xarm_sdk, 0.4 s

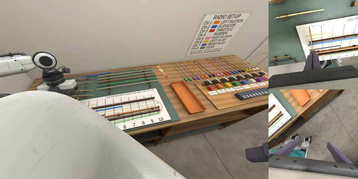R 297 -225 269, 0 0 -100, 0 -100 0, 128. L 134 428 84, -24 -24 -94, 71 -70 0, 3. Base. Head 34 49. Camera 135 44 505, 55 37 -75, 56 -83 0
right.set_servo_cartesian([296.6, -225.2, 268.9, -180.0, 0.1, 0.0])
right.set_gripper_position(850)
left.set_servo_cartesian([134.2, 428.0, 83.7, -179.9, 20.1, 45.3])
left.set_gripper_position(18)
base.move(0.0, 0.0, 0.0)
head.move(34.3, 48.7)

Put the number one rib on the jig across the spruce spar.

right.set_servo_cartesian([296.6, -225.2, 268.7, -179.9, 0.1, 0.0])
left.set_servo_cartesian([134.0, 424.3, 66.6, -179.9, 20.1, 46.3])
left.set_gripper_position(0)
base.move(0.0, -0.1, 0.0)
